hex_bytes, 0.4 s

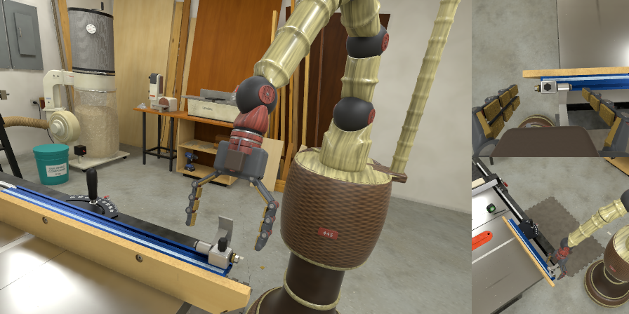R 7 296 425, -14 93 -35, -93 0 36, 132. Camera 1277, 3 30 95, 99 -11 0

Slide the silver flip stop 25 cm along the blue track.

7EC8438BF8008008004DA
